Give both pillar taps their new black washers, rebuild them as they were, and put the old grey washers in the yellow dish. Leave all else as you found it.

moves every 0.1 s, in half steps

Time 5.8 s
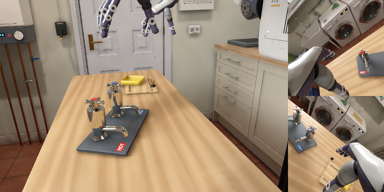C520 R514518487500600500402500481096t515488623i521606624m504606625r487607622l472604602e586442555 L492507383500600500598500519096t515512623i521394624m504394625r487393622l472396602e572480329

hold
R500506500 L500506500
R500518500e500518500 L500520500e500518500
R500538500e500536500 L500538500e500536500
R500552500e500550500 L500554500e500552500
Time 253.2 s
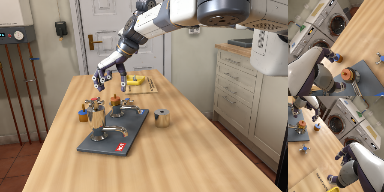C520 R481540505500600500414500449030t515515624i515577625m506544574r490540566l478539560e562509570 L468559439499600496598500478069t515495624i524412625m506410625r490459561l478460555e538492368

L402512494m500501500r500501505l501501503e474520548
L392532494504496499500r500500502e466538558
L397540493504496499500r500500502l500500502
L418542495503496500500
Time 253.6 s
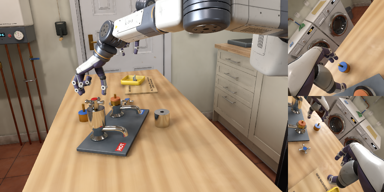C520 R481540505500600500414500449030t515515624i515577625m506544574r490540566l478539560e562509570 L449564438501600499598499481069t514495624i524411625m506411625r490460565l479461558e533498379

R500500500500498500500 L444538495501496502500l500500501
L470526497
L489512498501498502500
hold
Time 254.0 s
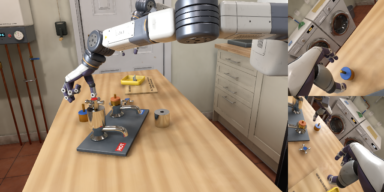C520 R481540505500600500415500448030t515515624i515577625m506544574r490540566l478539560e562509570 L441569438501600500598499482069t514495624i524411625m506411625r490460566l479461559e530504385

hold
L500510500t501494500i500506500m500505500
L498524501
L498542501t500495500i500505500m500505500
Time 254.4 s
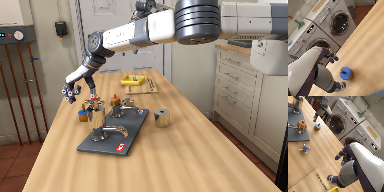C520 R481540505500600500415500448030t515515624i515577625m506544574r490540566l478539560e562509570 L441571438500600500598500483061t515491624i524416625m506415625r490460566l479461559e530505385

R500500500 L500550500t500495500i500505500m500505500
L500552500i500505500m500505500
L500548500t500496500i500505500m500505500e498520507
L500536500t500496500i500505500m500505500e496510508
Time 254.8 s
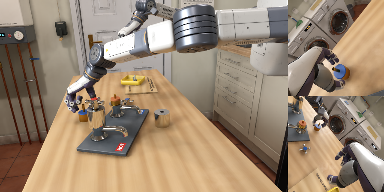C520 R481540505500600500415500448030t515515624i515577625m506544574r490540566l478539560e562509570 L441580438500600500598500483050t515486624i524422625m506420625r490460566l479461559e530510386

L500524500t500496500i500505500m500505500e501508504
L500512500t500496500i500505500m500505500e500504503
Lt500496500i500505500m500505500e502504499
L500500500t500496500i500505500m500505500
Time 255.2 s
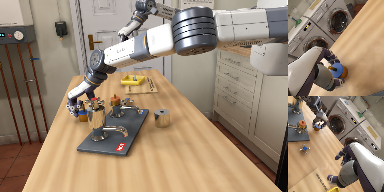C520 R481540505500600500415500448030t515515624i515577625m506544574r490540566l478539560e562509570 L441583438500600500598500483040t515482624i524427625m506427625r490460566l479461559e529511387

Lt500496500i499500500m500505500
Lt500499500i500501500m501500500
Lt501492499i499504499m500503499r500500499l500500499
Lt501484497i499509498m500506498r500500497l501500497
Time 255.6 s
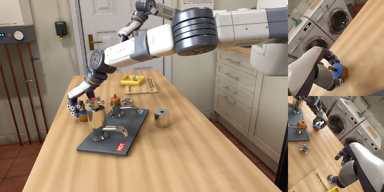C520 R481540505500600500415500448030t515515624i515577625m506544574r490540566l478539560e562509570 L441583438500600500598500483038t515481624i524428625m506429625r490460566l478461559e529511387

Lm500507498
Lt501484497i499509499m500508498r500500497l501499497
L500494500r500500497l501499497
L500482500t501483496i499509498r500500497
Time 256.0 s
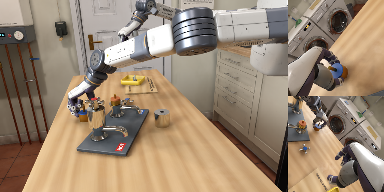C520 R481540505500600500415500448030t515515624i515577625m506544574r490540566l478539560e562509570 L441583438500600500598500483035t515480624i524429626m506430625r490460562l479460555e529511387

L503466500500482500500m500508497r500500497l500500498
L508446501500450500500t501481496i499510498m500509497r500500497l500500498
L520434503500418500500t501480496i499510498e494442535
L532428506500398500500t502478494i499511497m499510496r500499498l500499498e495442549
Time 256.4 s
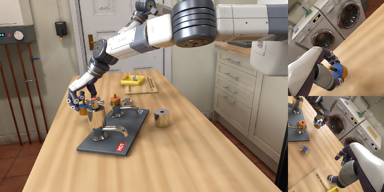C520 R481540505500600500415500448030t515515624i515577625m506544574r490540566l478539560e562509570 L443575438501600500599499511035t515480624i524430626m507430625r490460558l479460553e529504389

L544432505498392501500t502478495e496446561
L552436503498388501500e496458568
L558442504499390498500r499499499l500499499e497472572
L564448504499388498500e498486574
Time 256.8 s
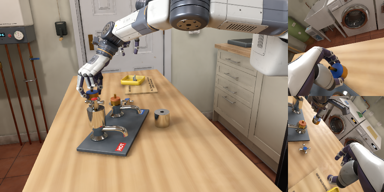C520 R481540505500600500415500448030t515515624i515577625m506544574r490540566l478539560e562509570 L452563438499600501568500573034t515480624i524430625m506430625r490459557l479459551e529496400

L569454505500388497500e499494571
L574464504499390498500m500510497r500498499
L569478505500396497500
L564500504499402496500
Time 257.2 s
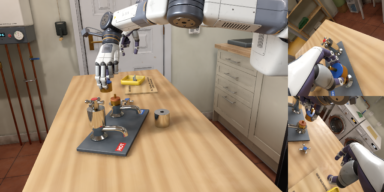C520 R481540505500600500415500448030t515515624i515577625m506544574r490540566l478539560e562509570 L465556439499600500502500600034t515480624i524430625m506430625r490457556l478458551e528496412

L545520503499422496500
L526532501500454497500
L510528500
L503516500
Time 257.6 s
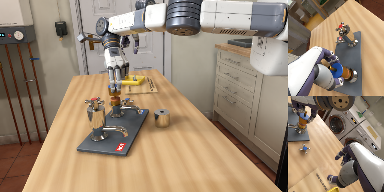C520 R481540505500600500415500448030t515515624i515577625m506544574r490540566l478539560e562509570 L471560440500600500467500594034t515480624i524430625m506430625r490457556l478458551e528502415

hold
hold
hold
hold
L499500498
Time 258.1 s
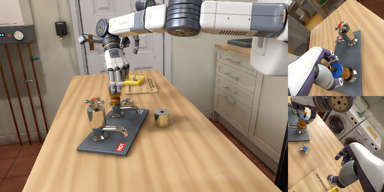C520 R481540505500600500415500448030t515515624i515577625m506544574r490540566l478539560e562509570 L471561440500600500468500595034t515480624i524430625m506430625r490457556l478458551e528502416

L500502497
L500506497
L500510497
L500510500
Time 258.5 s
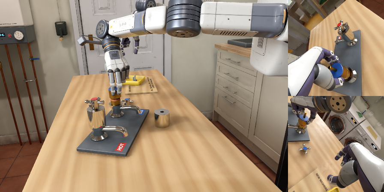C520 R481540505500600500415500448030t515515624i515577625m506544574r490540566l478539560e562509570 L471562439500600500468500595034t515480624i524430625m506430625r490457556l478458551e528503415

L500510500
L500510500
L500510500
L500510500
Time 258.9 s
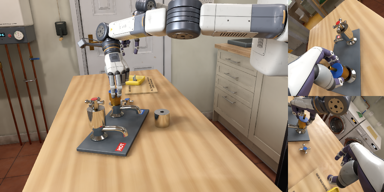C520 R481540505500600500415500448030t515515624i515577625m506544574r490540566l478539560e562509570 L471565439500600500468500595034t515480624i524430625m506430625r490457556l478458551e528504416

L500508500
L500506500e501498502
Le499494506
hold
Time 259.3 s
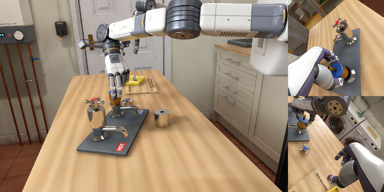C520 R481540505500600500415500448030t515515624i515577625m506544574r490540566l478539560e562509570 L471565439500600500468500595034t515480624i525430625m506430625r490457556l478458551e528504416

hold
hold
L500502500500528500500
L498502501500560500500t503478495i498511498
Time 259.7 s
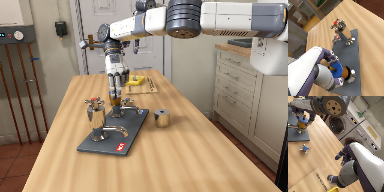C520 R481540505500600500415500448030t515515624i515577625m506544574r490540566l478539560e562509570 L471565439500600500478500597034t515479624i525430625m506430625r490457556l478458551e528503415

L498502501500592500500
L498502501500608500500e507452417
L498502501500620500500
L498502501500620500500
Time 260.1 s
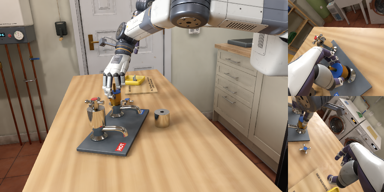C520 R481540505500600500415500448030t515515624i515577625m506544574r490540566l478539560e562509570 L470565439500600500547500588034t515479624i524430626m505430625r490457556l478458551e529495400

L498502501500622500500e523470397
L500502503500622500500
L501502502500620500500e532488400
L501502502502618499500
